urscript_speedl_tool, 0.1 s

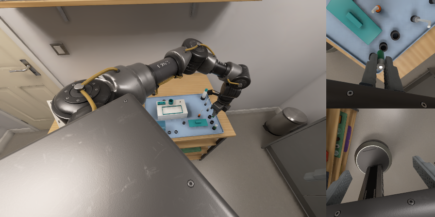R 409 340 -12, 0 100 0, 62 0 -78, 110. L 325 612 409, 0 100 0, 81 0 58, 13. Base. Head 52 54. Camera 733, 0 81 59, 100 0 0

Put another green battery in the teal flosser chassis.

speedl(in_tool([0.000, 0.000, 0.000, 0.00, 0.00, 0.00]), a=5) # right
rq_move(0) # right
speedl(in_tool([0.107, -0.092, -0.051, -0.05, 0.01, 0.09]), a=5) # left
rq_move(247) # left
set_base([0.000, 0.000, 0.00])
set_head([0.00, 0.00])
